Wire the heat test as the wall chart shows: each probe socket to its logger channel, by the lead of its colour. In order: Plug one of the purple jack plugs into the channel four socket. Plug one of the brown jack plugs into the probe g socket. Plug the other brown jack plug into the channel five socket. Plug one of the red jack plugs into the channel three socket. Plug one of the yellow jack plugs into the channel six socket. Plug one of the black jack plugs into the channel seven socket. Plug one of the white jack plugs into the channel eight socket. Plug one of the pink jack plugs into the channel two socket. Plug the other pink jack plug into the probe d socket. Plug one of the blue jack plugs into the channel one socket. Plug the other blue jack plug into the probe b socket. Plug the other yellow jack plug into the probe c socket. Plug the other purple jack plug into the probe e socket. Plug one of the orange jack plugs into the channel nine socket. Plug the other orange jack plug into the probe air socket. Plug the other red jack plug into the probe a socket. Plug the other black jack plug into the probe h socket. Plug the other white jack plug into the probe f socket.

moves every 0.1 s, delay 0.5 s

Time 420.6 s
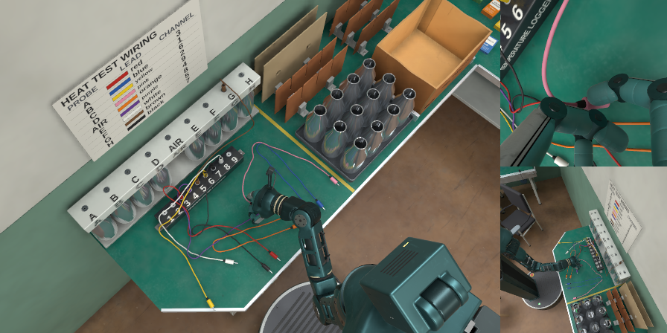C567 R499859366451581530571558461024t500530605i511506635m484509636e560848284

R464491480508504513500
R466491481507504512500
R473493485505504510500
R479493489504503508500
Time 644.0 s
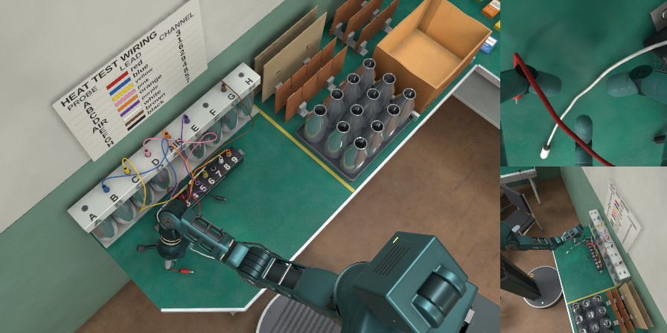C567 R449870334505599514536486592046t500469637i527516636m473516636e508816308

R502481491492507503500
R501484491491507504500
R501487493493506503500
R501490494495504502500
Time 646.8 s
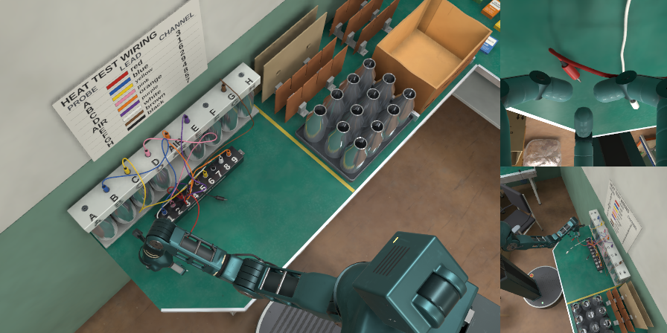C567 R446863321531595500592470526025t500479636i518510636m482510636e504816300

R498505497503512495500
R499504498503509496500
R500502499501505498500
hold
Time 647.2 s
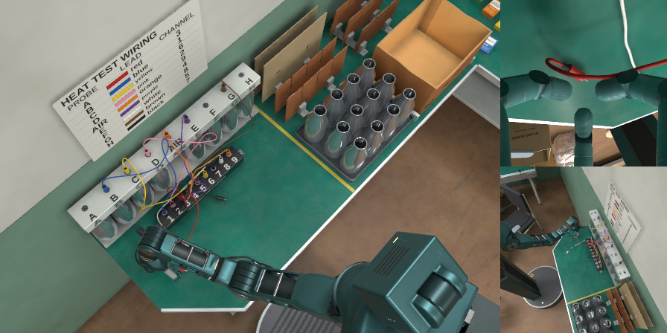C567 R446866320539592497592461502026t500479636i518510636m482511636e500813299

hold
Rt500503506
Rt500507508
Rt500513502
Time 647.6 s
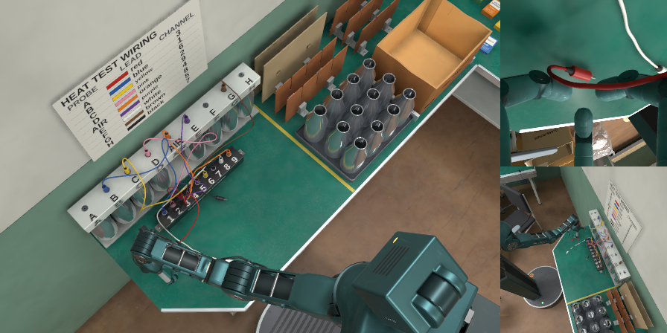C567 R445868319545589493588454486026t500479636i518510636m482511636e497810299

Rt500521489
Rt500521488
Rt500520486
Rt500518484
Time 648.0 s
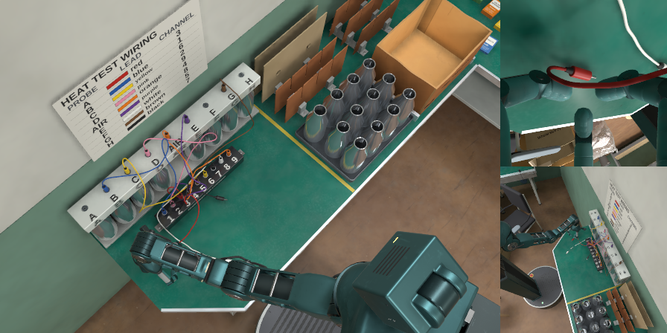C567 R445868319545589493588454486025t500480640i518511636m482511636e497810299

Rt500516483
Rt500514484
Rt500512487
hold
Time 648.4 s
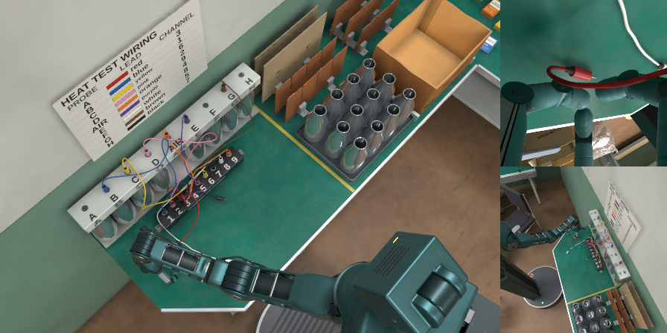C567 R445868319545589493588454486014t500504632i518510636m482511636e497810299

hold
R500507500t500501499
R499515500
R499518500
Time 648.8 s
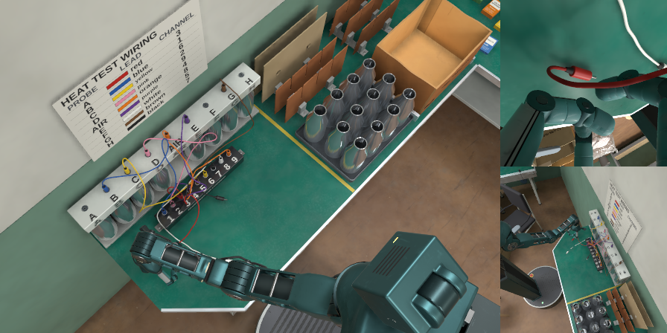C567 R445868319545589493588454486028t500524612i518511636m482511636e497810299

R499518501
R500517501
R500513501t500500498
R500507500
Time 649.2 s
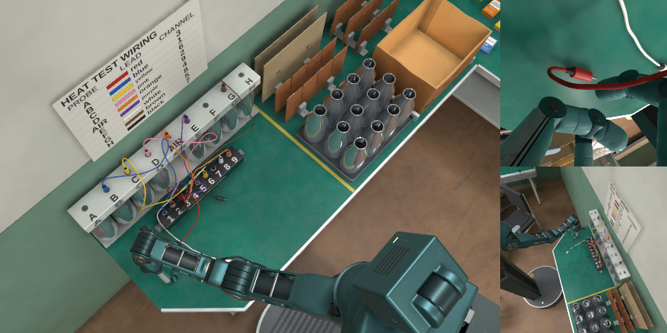C567 R445870319545589493588454486031t500529606i518511636m482511636e497810299

hold
R500501500
hold
Rt500500501
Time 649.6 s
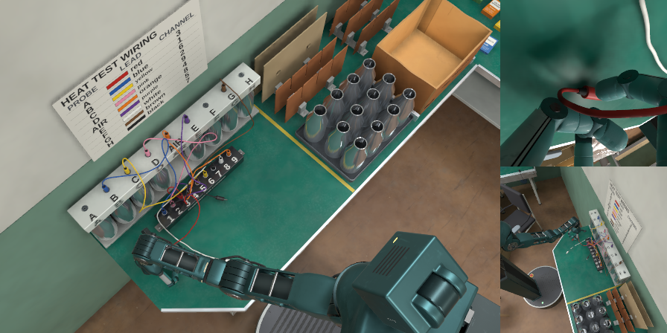C567 R445878319545589493588454486031t500529606i518510636m482511636e496809299

Ri493496502m507496502
Rt500500502
Ri488493492m512493492
Ri489494490m511494490
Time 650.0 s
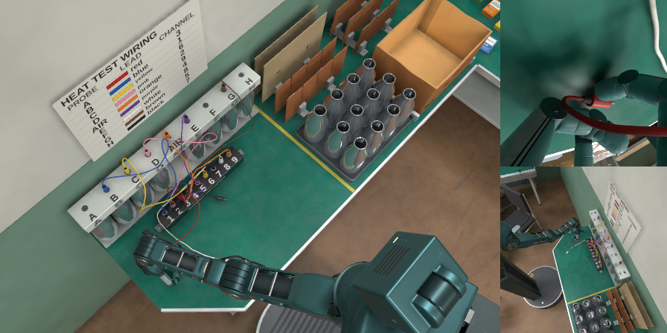C567 R445879319545589493588454486031t500529604i518511636m482511636e496809299

Rt500500498i491495491m509495491
R500500500
Ri492496494
hold
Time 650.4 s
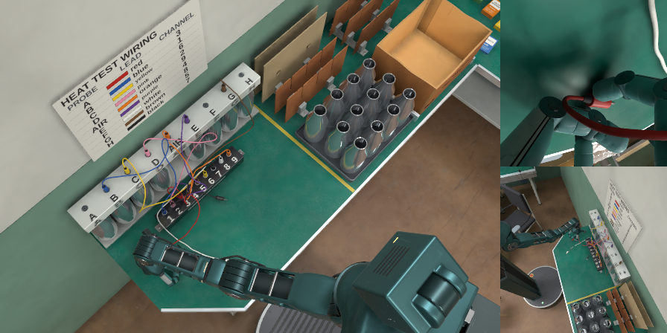C567 R445879319545589493588455486024t500529606i514508638m486508638e496809299

hold
hold
R500490500
R500481500
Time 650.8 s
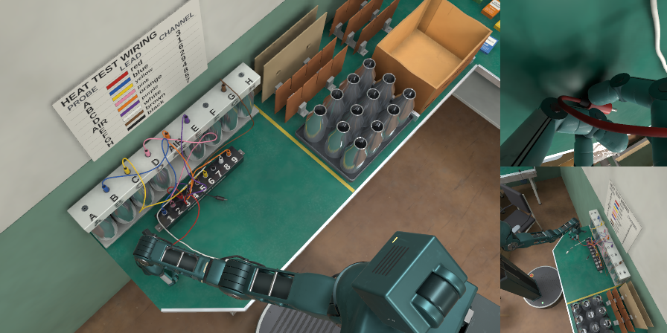C567 R445879319545589493588454486022t500529605i512507635m488507635e496809299

R500480500
R500483500
R500490500
R500497500
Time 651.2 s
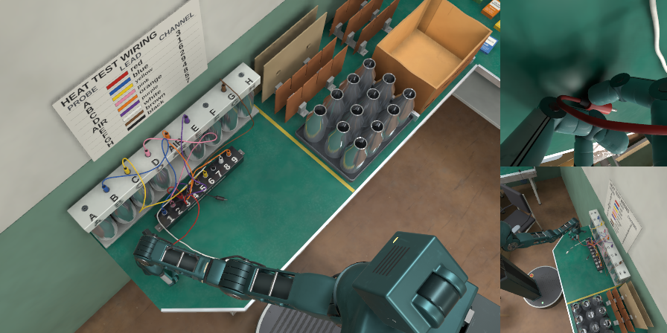C567 R445876319545589493588455486022t500529604i512507635m488507635e496810299

hold
hold
R497492502501500503500
R493486505501499508500
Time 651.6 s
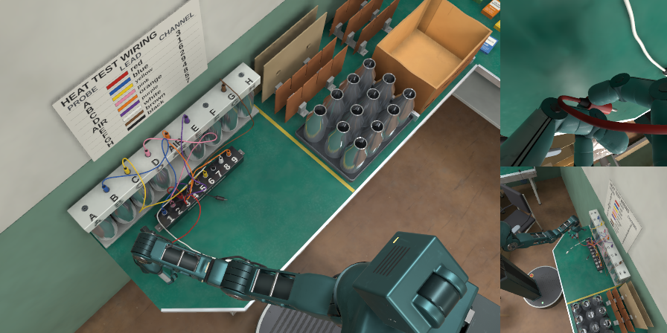C567 R445871319545589493588455486022t500529605i512507635m488507635e497810299

R489483507500498513500
R488482509500497516500
R487481510501497517500
R487483509502497518500
R488483509502497518500
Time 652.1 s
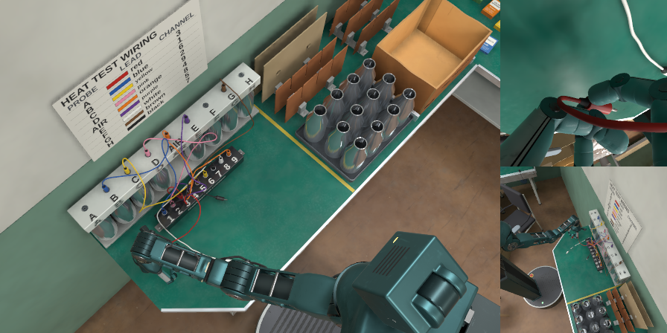C567 R444868319542591494590458486022t500529604i512507635m488507635e498812299

R488483508501497518500
R488483509501497518500
R489484509502497518500
R489483509502497518500
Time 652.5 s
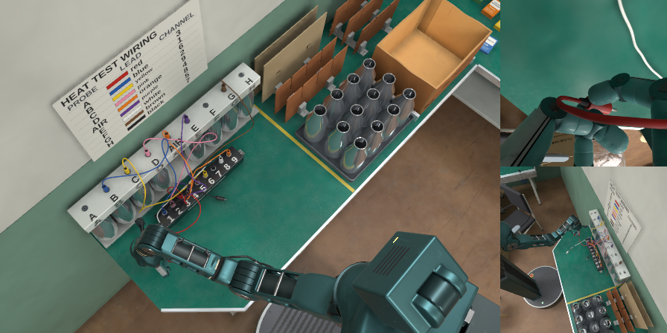C567 R437860324515599497598485490022t500529605i512507635m488507635e504817300

R489483509501497518500
R489483508501497518500
R488482508501497519500
R488481508501498519500
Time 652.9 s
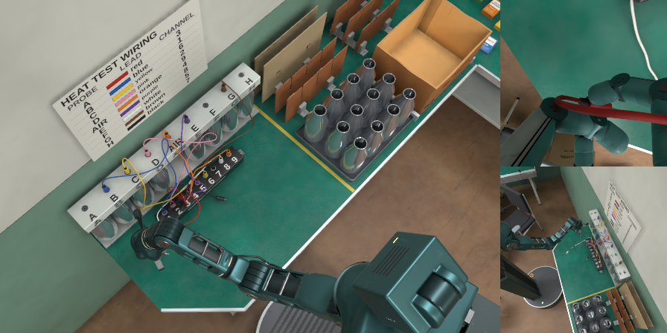C567 R431853327491600499599509494022t500529604i512507635m488507635e511821300

R489480507502499519500
R489479507502499518500
R489478507502499518500
R489476507502500519500
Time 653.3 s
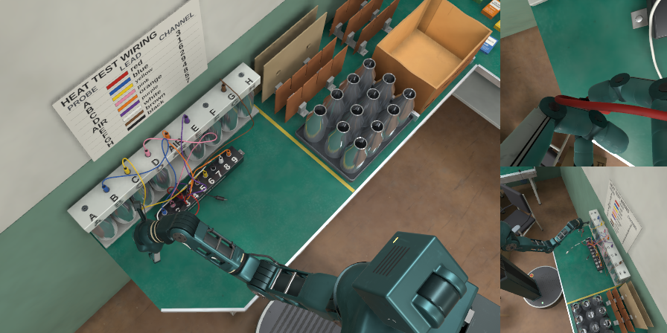C567 R426845331464593500593536499022t500529604i512507635m488507635e516824301

R490475506503501519500
R489473505503502518500
R489471505503503518500
R488471504503505518500
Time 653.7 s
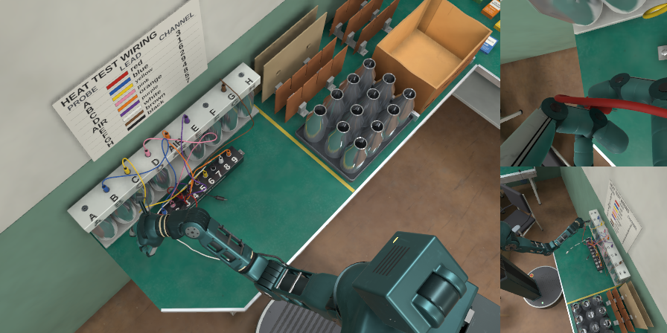C567 R420835334439579502579561502022t500529604i512507635m488507635e520827301

R487471503504507517500
R485472502504509516500
R483473502503511515500
R481479503502514511500
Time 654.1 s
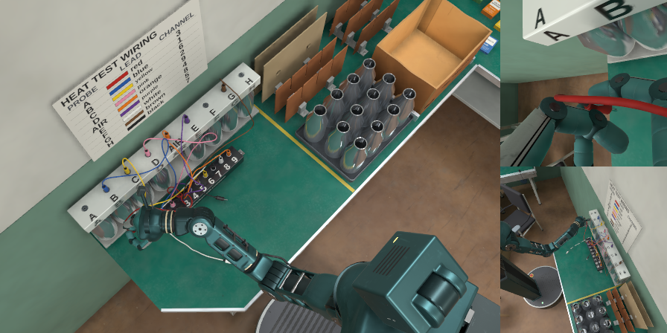C567 R414823337420559506560580504022t500529604i512507635m488507635e522828301

R481485503502515508500
R485491502501513505500
R489495502500510503500
R491496502500509502500
